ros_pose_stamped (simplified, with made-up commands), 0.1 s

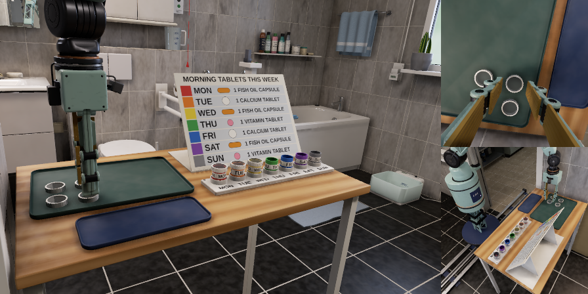R 768 256 53, 0 0 -100, -100 0 0, 55. Camera 52 356 356, 81 -50 -30, -51 -86 6
pose: {position: {x: 0.7677, y: 0.2563, z: 0.0532}, orientation: {x: 0.707, y: -0.707, z: 0.002, w: 0.000}}
gripper: {position: 0.0545}

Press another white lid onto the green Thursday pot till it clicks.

pose: {position: {x: 0.7678, y: 0.2565, z: 0.0502}, orientation: {x: 0.707, y: -0.707, z: 0.001, w: -0.001}}
